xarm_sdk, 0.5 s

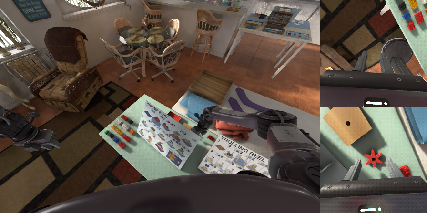R 438 -356 38, 0 0 -100, 26 -96 0, 61. L 366 449 325, 1 0 -100, 4 -100 0, 31. Base. Camera 114 -25 860, 61 -8 -79, -15 -99 -1
right.set_servo_cartesian([437.9, -356.0, 38.3, 179.8, -0.2, 15.3])
right.set_gripper_position(470)
left.set_servo_cartesian([366.5, 448.5, 325.4, -179.7, -0.4, 2.5])
left.set_gripper_position(239)
base.move(0.0, 0.0, 0.0)

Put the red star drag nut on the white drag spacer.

right.set_servo_cartesian([436.9, -355.5, 14.6, 179.8, -0.2, 15.3])
left.set_servo_cartesian([366.7, 448.8, 325.3, -179.7, -0.4, 2.5])
base.move(0.0, -0.1, 0.0)
